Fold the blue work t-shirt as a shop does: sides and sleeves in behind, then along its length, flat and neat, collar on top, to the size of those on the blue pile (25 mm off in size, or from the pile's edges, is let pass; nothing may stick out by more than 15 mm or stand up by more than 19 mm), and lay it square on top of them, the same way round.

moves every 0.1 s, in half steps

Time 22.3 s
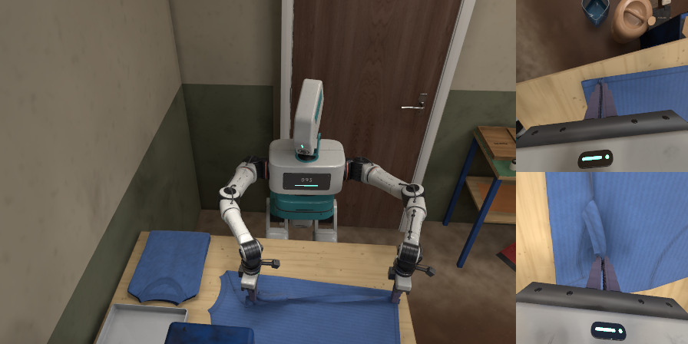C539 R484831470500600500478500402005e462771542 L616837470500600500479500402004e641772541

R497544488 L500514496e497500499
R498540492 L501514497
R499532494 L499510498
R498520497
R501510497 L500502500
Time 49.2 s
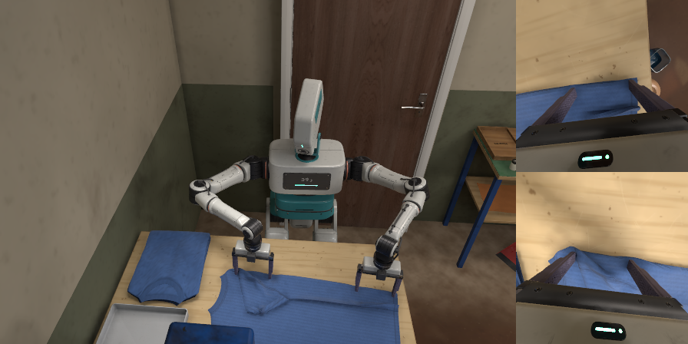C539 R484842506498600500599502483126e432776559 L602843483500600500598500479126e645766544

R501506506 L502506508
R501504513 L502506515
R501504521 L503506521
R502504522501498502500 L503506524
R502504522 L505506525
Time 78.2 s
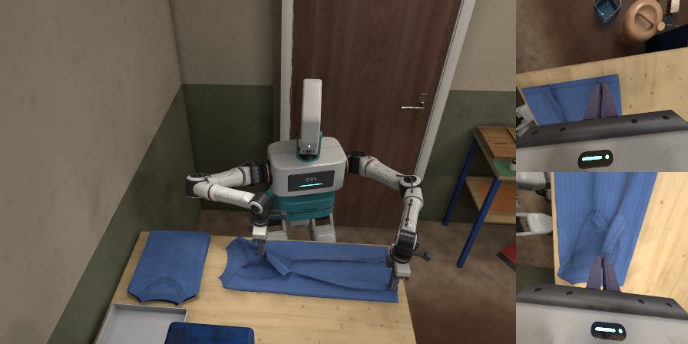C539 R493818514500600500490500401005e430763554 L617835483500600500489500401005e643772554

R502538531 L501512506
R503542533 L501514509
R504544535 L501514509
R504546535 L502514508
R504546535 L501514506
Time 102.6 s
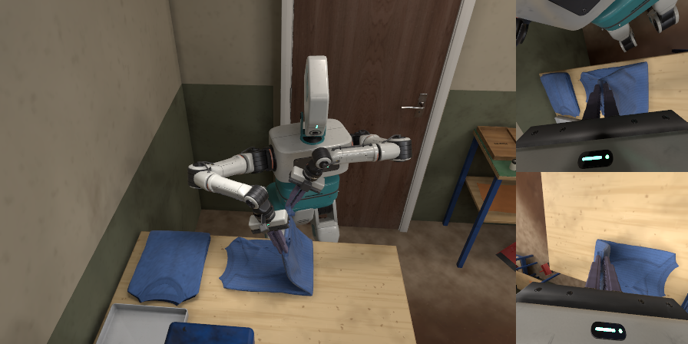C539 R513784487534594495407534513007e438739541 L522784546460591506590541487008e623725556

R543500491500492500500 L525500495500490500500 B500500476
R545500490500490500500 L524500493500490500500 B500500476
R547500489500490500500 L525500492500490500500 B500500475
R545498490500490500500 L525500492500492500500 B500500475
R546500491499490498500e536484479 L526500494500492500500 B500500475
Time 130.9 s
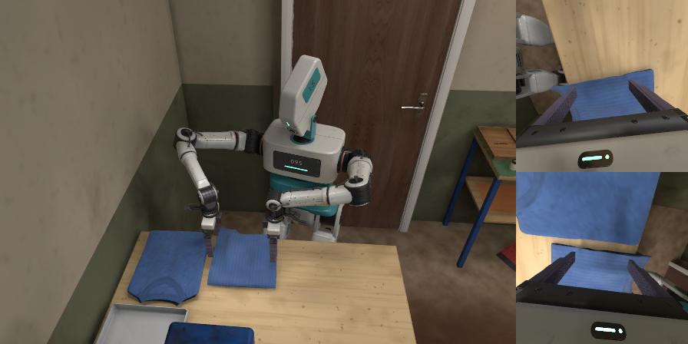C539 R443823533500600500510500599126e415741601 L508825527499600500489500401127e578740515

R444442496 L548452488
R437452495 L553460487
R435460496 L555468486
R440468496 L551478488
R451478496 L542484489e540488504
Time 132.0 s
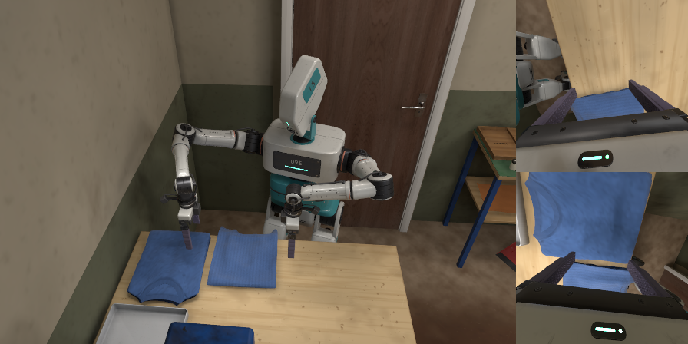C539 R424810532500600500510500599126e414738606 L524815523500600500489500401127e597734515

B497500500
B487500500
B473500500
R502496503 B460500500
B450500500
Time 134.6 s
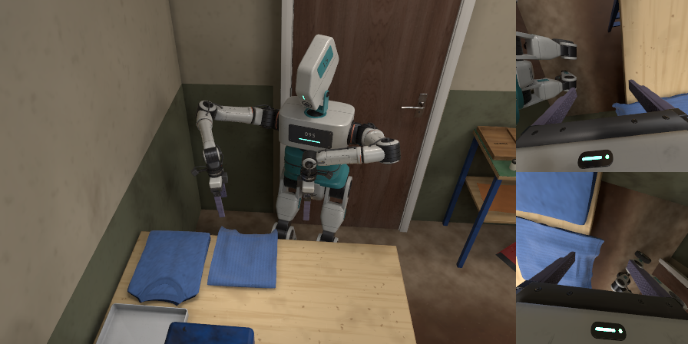C539 R453815577513599491498509600126e433740656 L543815573500600500489500401127e616734565

R569520464476478475500e493518504
R576516460472476472500e491522505
R581510457469476472500e491522505
R585504455464478470500e491526505
R584494453459482471500e490528511
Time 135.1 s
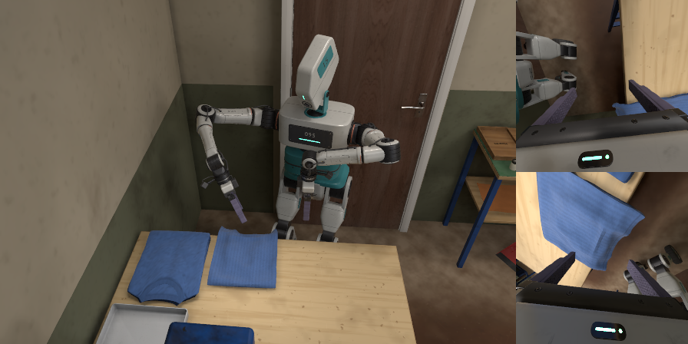C539 R475818565541586469483540590126e431746657 L543815573500600500489500401127e616734565

R578486452455486471500e491526512
R572478448453492472500e491526512
R557472448453498475500e491530512
R540466449451506480500e492528514
R523464452451514485500e491530519
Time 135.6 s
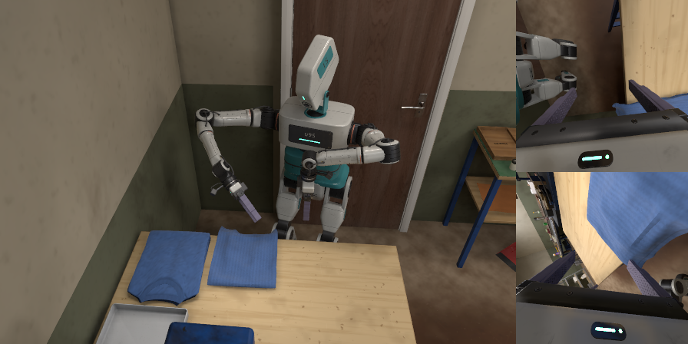C539 R491810551557554439494578563126e429753660 L543815573500600500489500401127e617734565

R501468455453520488500e491534519
R482472462458526492500e492530521
R469478474466532497500
R461480488472536500500
R454482501478540502500e494520529
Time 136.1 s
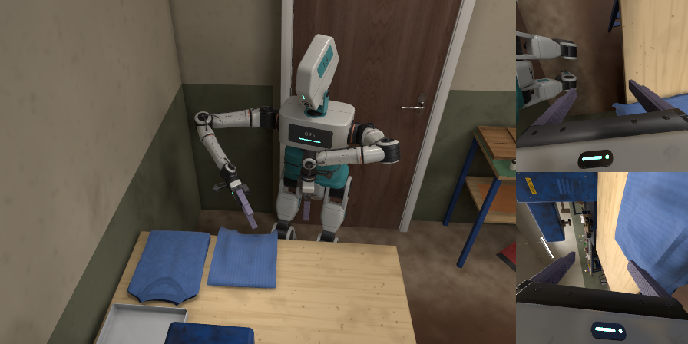C539 R484804544537527411510594532126e426760666 L543815573500600501489500401127e616734564

R445492514484542505500e495522531
R438504525492542507500e495522531
R434514534499540510500e498518529
R434520541503540512500e497514530
R434526550508538514500e499512526
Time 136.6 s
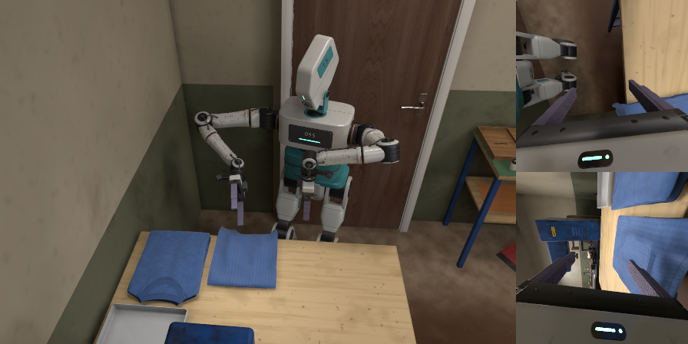C539 R467807553499525403512596525126e425766675 L543815573500600500489500401127e617734565

R440530556512534516500e499512526
R446532562515532517500
R451532563517528513500
R458528562519524512500
R465526558517520513500
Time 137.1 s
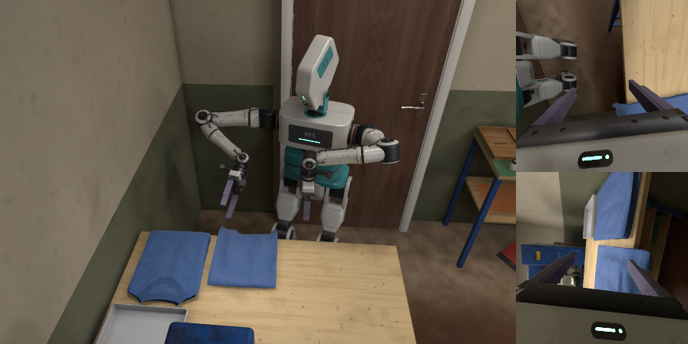C539 R453815570470537412507593537126e425767682 L543815573500600500489500401127e617734565

R472522551516518511500
R475518545515514510500
R482514536511510507500e503508510
R487510526508508505500e501508506
R495506515505504501500
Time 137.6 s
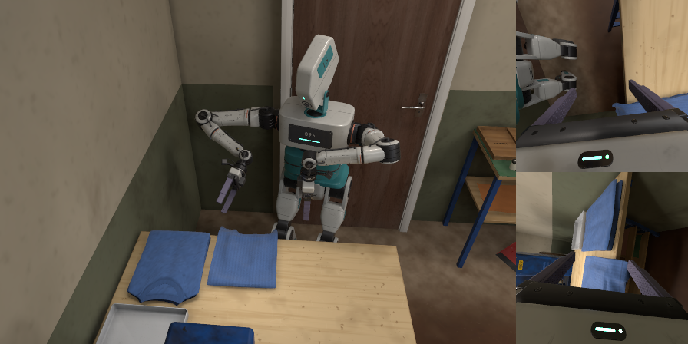C539 R448819580458544420505589546126e426768685 L543815573500600500489500401127e617734565

R499502505503502501500
hold
hold
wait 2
R499498498
hold
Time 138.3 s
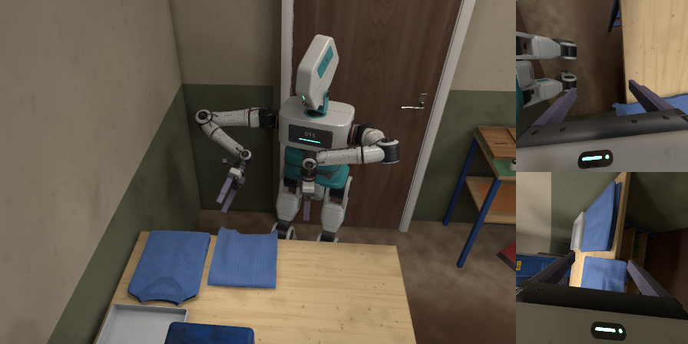C539 R448819581457544421505588547126e426768685 L543815573500600500489500401127e616734565

hold
hold
R503506501498500501500 L494500497491502505500
R505512501494500501500 L488502491482504513500
R506516503493500500500 L487504489479504515500
R508516502493498500500 L486504488477504516500
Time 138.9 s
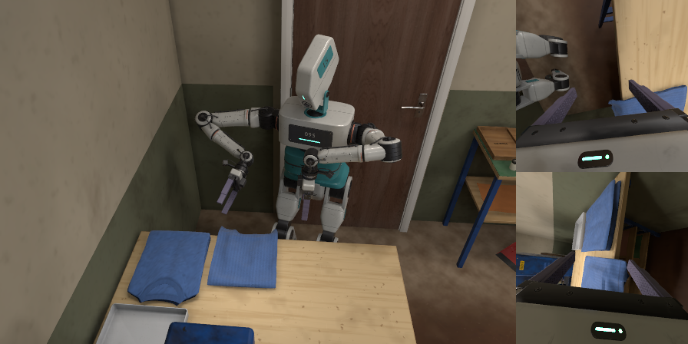C539 R449821581457541420505590544126e426770684 L541816571492599490487489401127e618733565

R506516503494498501500 L484504489475504517500
R506516503494500501500 L482504490475504517497
R506516503493500500500 L482506490475506517500
R506518503491500501497 L484506489473506518496e497488506
R506516503491500501500 L485506490472506519500e493492504
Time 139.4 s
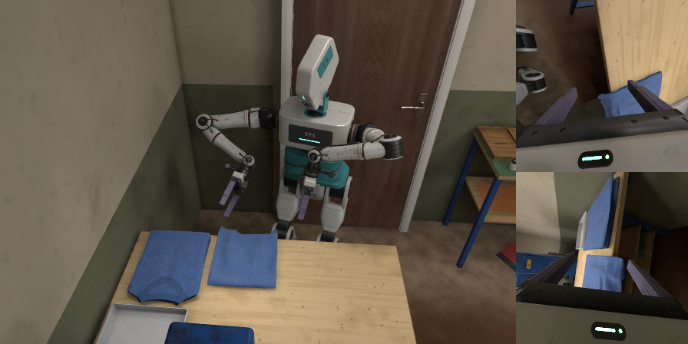C539 R451826582458535416504593537126e426773682 L536817568476591467487463408123e619730566

R506516503491498501500 L485506490472506519500
R505518501492498502500 L485508490470506520500
R505520501493500500496 L486508492470506520496
R505518501493500500500 L487508494469508518500
R504518502491500501500 L489508493467508515500
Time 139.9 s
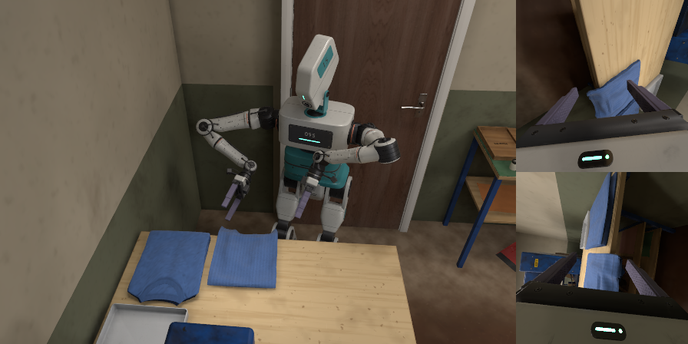C539 R452830582458528414503595530119e426777680 L532819566458572446491437423119e615734564

R505518501491500501500 L490508494466510513500
R504518502489498502496 L491510493468512512497
R504516502489498502500 L492512495467512510500e454538492
R504516502491500501500 L492512498467512510500e445542497
R503516501491500501500 L491514501467512510500
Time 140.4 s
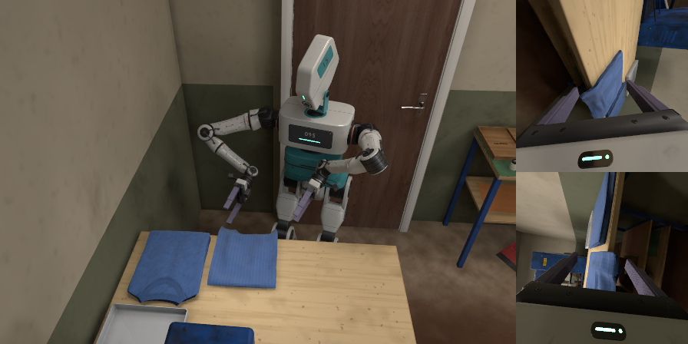C539 R453835583458519411502598520115e428783677 L530823565444547432492415447116e602745562

R503516501489500502495 L493516500467512510496e460568496
R503516501489500502500 L492518502467512510500e472582496
R503516501491498501497 L492520502468510509500e480584498
R501514502491498501500e502508496 L491524505470510508500e488582500
R502514503491500501497e507514484 L492528507472508507496e498586504
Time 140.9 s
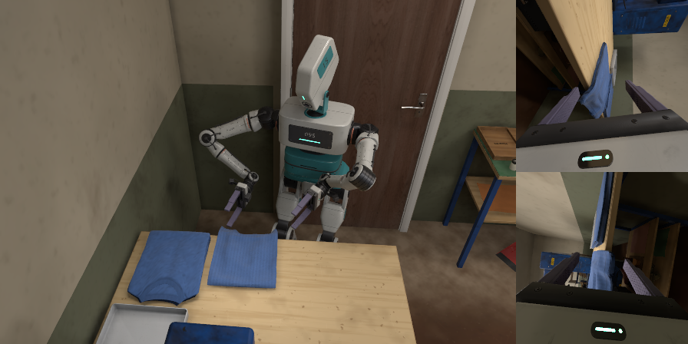C539 R454839583459510409501599511107e429788674 L528828565434520428497403476112e595766561

R503514501491500501500 L490538515475504505500e497596511
R502514499491500501500 L486548520479502503500e494596517
R501512502493500500500 L481548527480502502500e498596524
R501510502494500501495 L477546532482500501492e503592528
R501510502494500501500 L468538533489500502500e505582532
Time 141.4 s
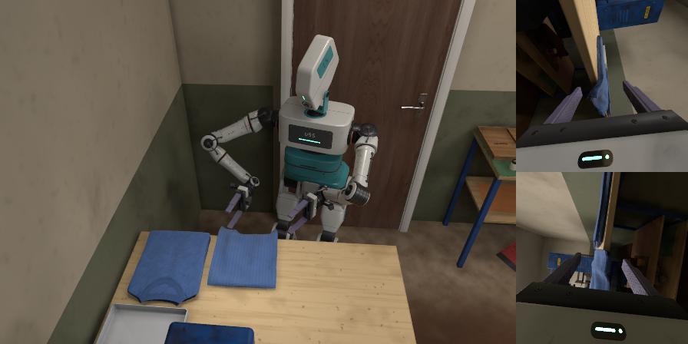C539 R455843583459503409500600503099e431792670 L524840571432502427500400497100e594792567

R501510502494500501500 L462530530494500501500e506564529
R500506500496500500500 L475518517e504536519
L491506505e502510503
hold
hold
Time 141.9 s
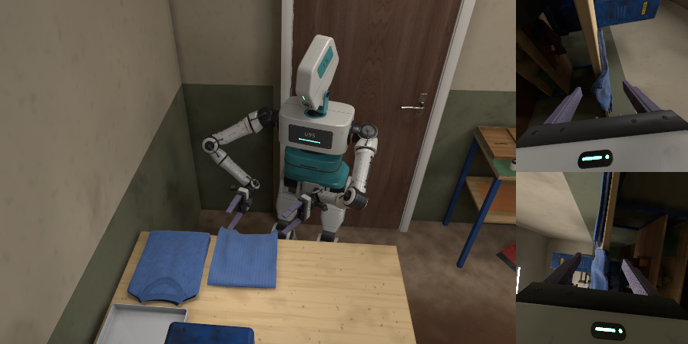C539 R455844583459500409500600500099e432794669 L518844575432500426501400500100e595802571

hold
hold
R496502493500500500485 L492502495500500500485
R490502487 L484502489e510504501
R490502483 L479502484e519510500
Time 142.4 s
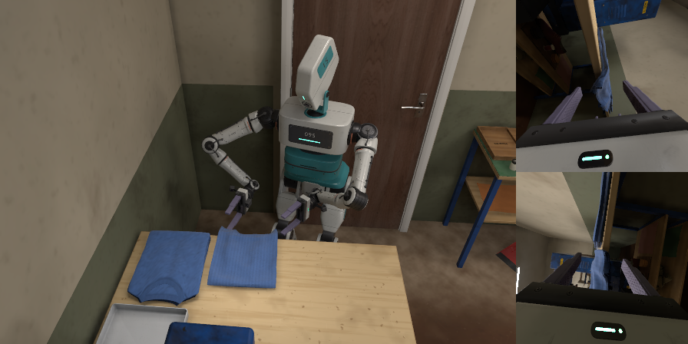C539 R454844582459500409500600500087e432794669 L517844574432500427500400500091e595802571

R489502481500500500489 L478504483500500500486e522514501
R487504478 L475504482e520516502
R487504478500500500491 L473504481500500500492e519514505
R485504479 L474504480e517516506
R486502480502500499495 L475502482500502500494e516514507
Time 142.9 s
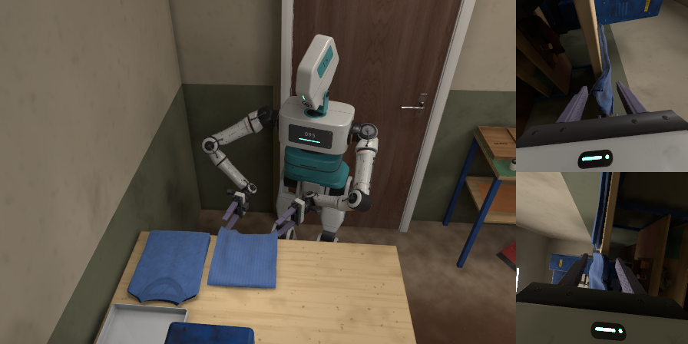C539 R450845576459499409499600499067e432793667 L510845569432500426500400500069e600806573

R490502483 L479504484e510512506
R492500486500500500493 L483500487500500500493e506508503
R497496490 L491496493
R499490498500500500491 L497488499500500500489
R501486502 L500484500
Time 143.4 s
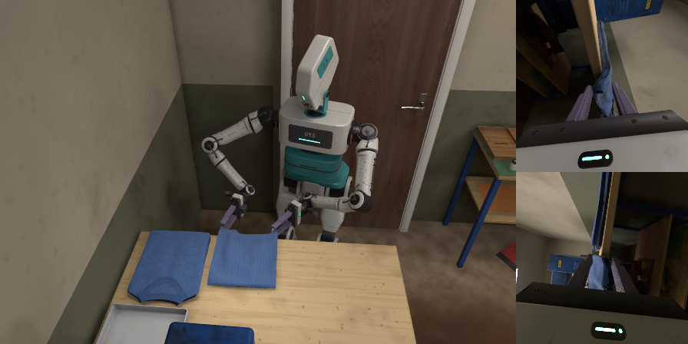C539 R448844573459500409500600500046e432792666 L506845566432500427500400500045e602808573

R500486500500500500488 L500486500500500500489
R499488498 L500488500
R498492501 L500490500
hold
R500498500
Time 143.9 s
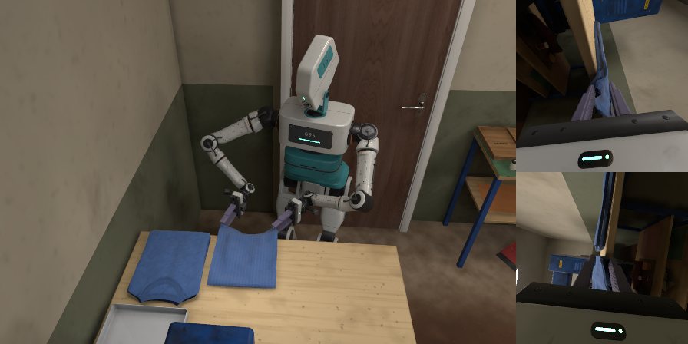C539 R448842573459500409500600500034e431791668 L506842566432500427500400500034e602807572

L500500500
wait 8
R501500497 L499500498500500500507
R500498493 L500500496
R499496491 L500500493
R501498490 L503500489
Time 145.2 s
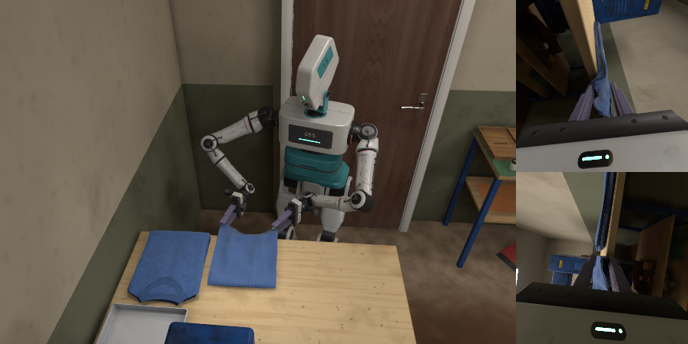C539 R448841572459500409500600500034e431791667 L506842565432500427500400500041e602806572

R501498490 L502500487
R500498488 L500500488
R500498493 L500500493
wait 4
L500500500500500500511
hold
hold
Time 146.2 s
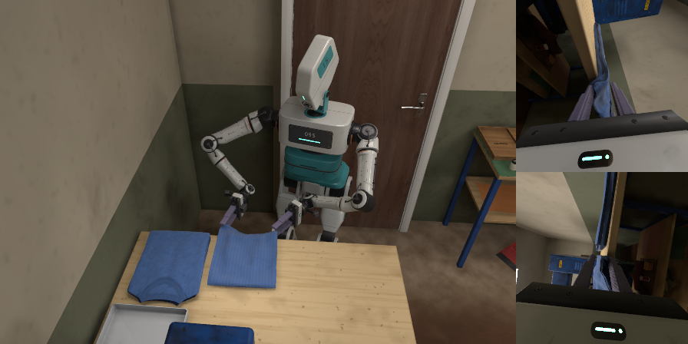C539 R449841570459500409500600500034e431791666 L506842563432500427500400500041e604806571

hold
hold
hold
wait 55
R500500500500500500497 L500496504500500500495
R500498500500500500493 L502492511500500500487
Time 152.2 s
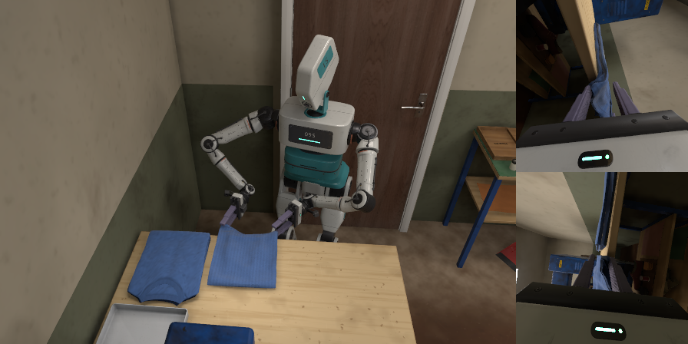C539 R449841570459500409500600500034e431791666 L507841564432500427500400500052e603806571

R500496500 L502490515
R500494500500500500488 L502492515500500500477
L503492512
R500496500500500500494 L502494508500500500492
R500496500 L500496504
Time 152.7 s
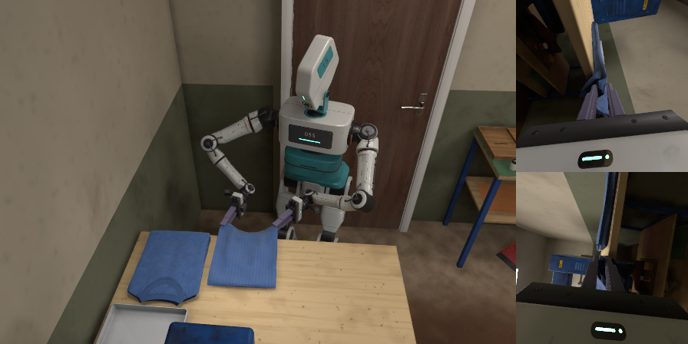C539 R449840570459500409500600500016e431791666 L507839567432500427500400500021e603806572

L499496503
hold
hold
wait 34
L501494502
L500488504500500500494
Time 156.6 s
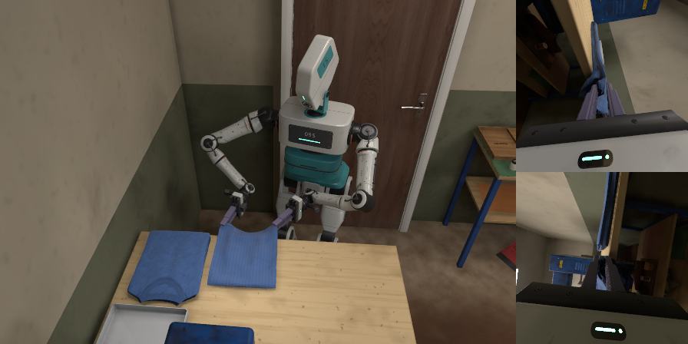C539 R449840570459500409500600500016e431791666 L507838568432500427500400500021e603806572

L500484504e495490496
L500486504500500500492
R500500500 L501490502
L501494497
L499496494
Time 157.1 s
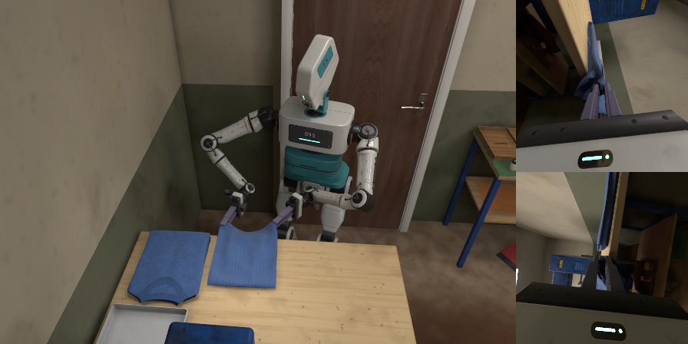C539 R449840570459500409500600500016e431790666 L507835568432500427500400499014e603804571

L497498490
L496500489
L496500489
L497500490
L498500489
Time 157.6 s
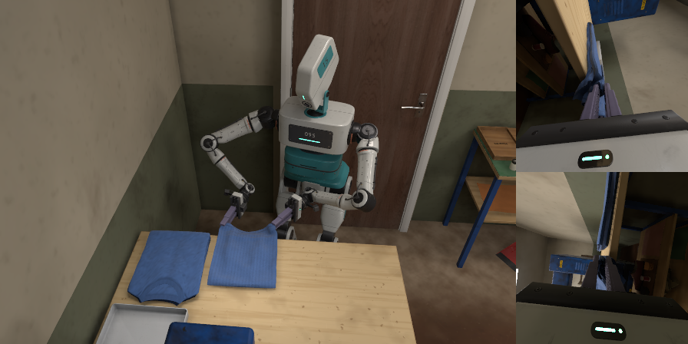C539 R449839570459500409500600500016e431790666 L506835565432500427500400500013e603803570

hold
L499500498
hold
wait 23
R500498500500500500492 L500500500500500500493
R500496500500500500492 L500500500500500500493
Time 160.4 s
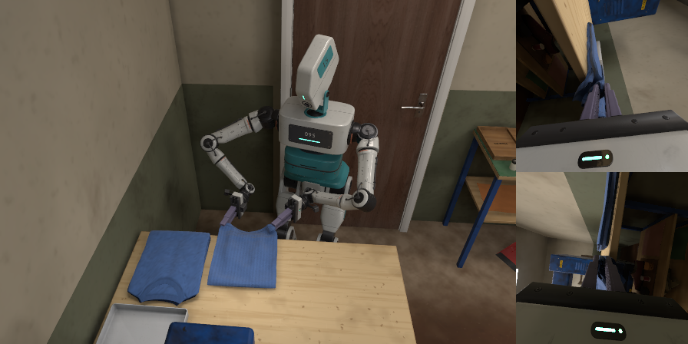C539 R449839570459500409500600500016e431790666 L506835565432500427500400500013e604803570

R500496500500500500492 L500500500500500500493
hold
hold
L500500500500500500495
hold
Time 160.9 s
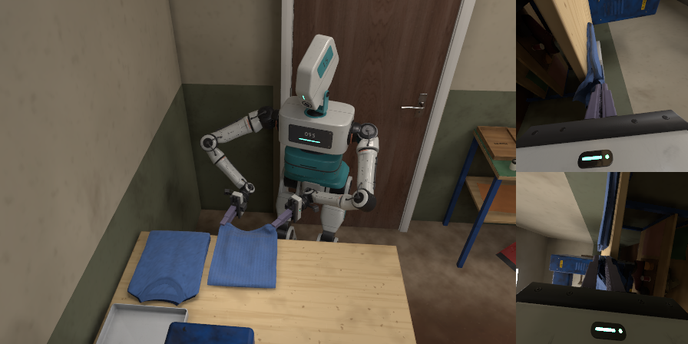C539 R449839570459500409500600500016e431790667 L506835565432500427500400500003e604803570

hold
R500500500500500500495
hold
hold
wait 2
R498494497 L503498501
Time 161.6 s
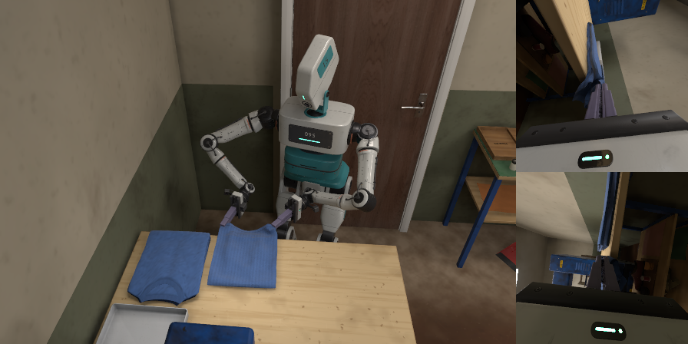C539 R449839570459500409500600500004e431790667 L506835565432500427500400500003e604803570

R499486494 L504492502
R499478491 L504488502
R500476488 L503486501
R500476484 L501484497
R497476483 L500484496
